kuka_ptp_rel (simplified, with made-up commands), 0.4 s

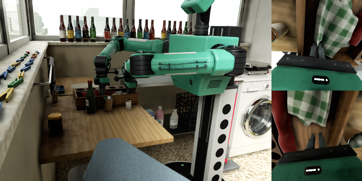R joints 96 54 -107 113 -92 77 48, 528 -265 53, 0 0 -100, -19 98 0, 14. L joints 88 -13 -101 95 85 -72 105, 365 -240 31, -1 -14 -99, -5 -99 14, 4. Torso joints 593. Camera 828 925 450, -38 -88 -28, -92 39 3

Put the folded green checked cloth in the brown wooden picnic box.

R: PTP_REL {A1 1.25, A2 1.65, A3 -0.20, A4 0.25, A5 1.23, A6 1.07, A7 -17.05}
R: GRIP(20.0)
L: GRIP(4.1)
